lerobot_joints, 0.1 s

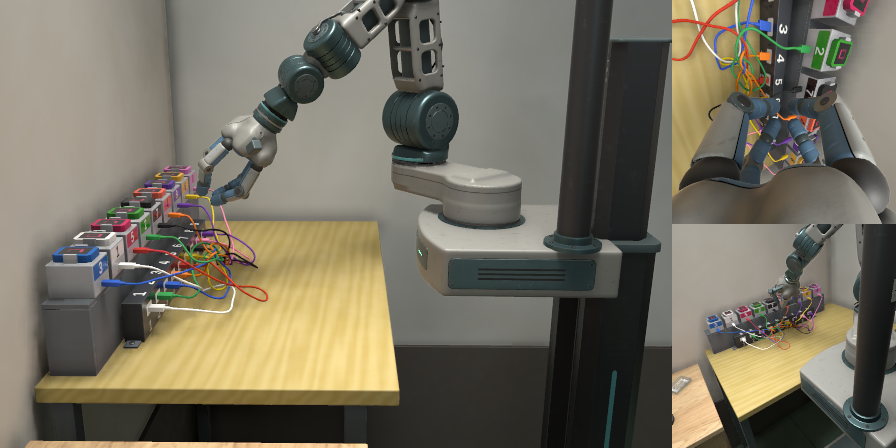R joints 50 -87 -1 137 23 9 64, 553 3 188, 64 1 -77, 61 -61 50, 22, tips 0 -20 158, 21 0 157, 0 20 157, -20 0 157. Torso joints 593. Base. Camera 267 1257 479, 5 -96 -27, -100 -5 0
{"j1.pos": 49.8, "j2.pos": -86.6, "j3.pos": -0.6, "j4.pos": 136.9, "j5.pos": 22.5, "j6.pos": 9.2, "j7.pos": 63.5, "grip.pos": 14, "thumb_x.pos": 0.0, "thumb_y.pos": -20.5, "thumb_z.pos": 157.7, "index_x.pos": 20.7, "index_y.pos": 0.0, "index_z.pos": 157.5, "middle_x.pos": 0.0, "middle_y.pos": 20.5, "middle_z.pos": 157.4, "ring_x.pos": -20.0, "ring_y.pos": 0.0, "ring_z.pos": 157.5, "t1.pos": 593.1, "forward.pos": 0.0, "left.pos": 0.0, "turn_left.pos": 0.0}

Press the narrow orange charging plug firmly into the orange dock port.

{"j1.pos": 50.1, "j2.pos": -84.4, "j3.pos": 3.9, "j4.pos": 137.5, "j5.pos": 25.7, "j6.pos": 2.1, "j7.pos": 71.6, "grip.pos": 14, "thumb_x.pos": 0.0, "thumb_y.pos": -21.0, "thumb_z.pos": 157.3, "index_x.pos": 21.2, "index_y.pos": 0.0, "index_z.pos": 156.8, "middle_x.pos": 0.0, "middle_y.pos": 20.4, "middle_z.pos": 157.4, "ring_x.pos": -20.5, "ring_y.pos": 0.0, "ring_z.pos": 156.8, "t1.pos": 593.1, "forward.pos": 0.0, "left.pos": 0.0, "turn_left.pos": 0.0}
